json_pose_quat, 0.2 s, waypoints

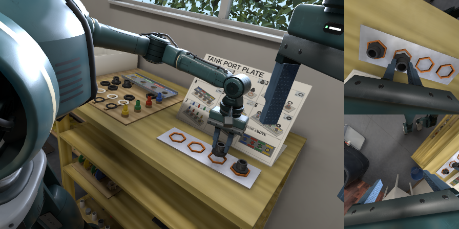R 383 -291 1226, 0 0 -100, 0 100 0, 110. L 539 120 920, 1 0 -100, -74 68 -1, 30. Base. Camera 198 -449 1341, 24 85 -46, 97 -20 13
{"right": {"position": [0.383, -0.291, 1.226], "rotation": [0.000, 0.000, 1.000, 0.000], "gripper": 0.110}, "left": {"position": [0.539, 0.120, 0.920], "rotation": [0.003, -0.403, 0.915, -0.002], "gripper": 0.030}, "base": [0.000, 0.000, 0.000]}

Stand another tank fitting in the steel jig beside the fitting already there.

{"left": {"position": [0.538, 0.121, 0.910], "rotation": [0.003, -0.401, 0.916, -0.002], "gripper": 0.022}}
